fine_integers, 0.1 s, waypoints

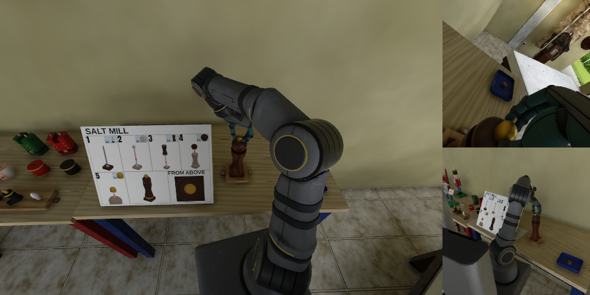R 426 -23 1017, 1 0 -100, -49 -87 0, 20, tips 11 22 105, 21 56 106, 6 53 105. Base. Camera 16 140 1446, 65 -16 -74, -23 -97 0
42600,-2325,101750,30369,-8025,168,1961,1065,2240,10460,2089,5573,10609,550,5349,10464,0,0,0

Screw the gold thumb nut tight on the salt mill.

42601,-2243,101732,30891,-5736,5,2512,1165,2040,10460,2089,5873,10609,550,5703,10481,21,-50,1
